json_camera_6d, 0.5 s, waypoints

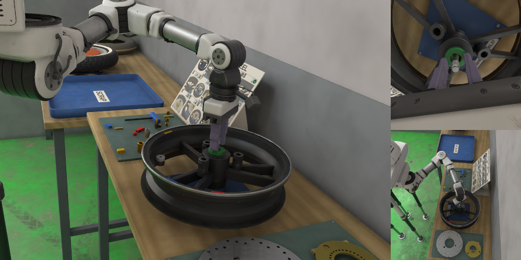R 57 31 944, -8 91 40, -47 32 -82, 30. Base. Camera 541, 8 -91 -40
{"arm": {"position": [0.057, 0.031, 0.944], "rotation": [0.878, 0.256, -0.404, -0.472, 0.319, -0.822], "gripper": 0.030}, "base": [0.000, 0.000, 0.000]}

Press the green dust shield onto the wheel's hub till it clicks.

{"arm": {"position": [0.056, 0.040, 0.948], "rotation": [0.878, 0.257, -0.404, -0.472, 0.320, -0.822], "gripper": 0.022}, "base": [0.000, 0.000, 0.000]}
